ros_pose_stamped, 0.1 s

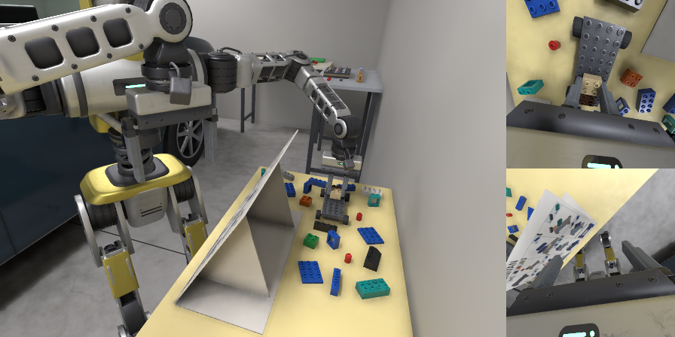R 340 -35 321, 0 0 -100, 0 -100 0, 110. L 283 493 58, 0 0 -100, -82 -58 0, 30. Base. Camera 751 -198 532, -71 54 -45, 60 80 3
right_pose: {position: {x: 0.3397, y: -0.0352, z: 0.3211}, orientation: {x: -1.000, y: 0.000, z: 0.000, w: 0.000}}
right_gripper: {position: 0.1100}
left_pose: {position: {x: 0.2831, y: 0.4925, z: 0.0580}, orientation: {x: -0.888, y: 0.461, z: -0.001, w: 0.001}}
left_gripper: {position: 0.0304}
base: {forward: 0.0000, left: 0.0000, turn_left: 0.000}

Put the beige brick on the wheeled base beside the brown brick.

right_pose: {position: {x: 0.3397, y: -0.0352, z: 0.3210}, orientation: {x: -1.000, y: 0.000, z: 0.000, w: 0.000}}
left_pose: {position: {x: 0.2831, y: 0.4925, z: 0.0549}, orientation: {x: -0.888, y: 0.461, z: -0.001, w: 0.001}}
left_gripper: {position: 0.0184}
base: {forward: -0.0001, left: -0.0001, turn_left: 0.000}
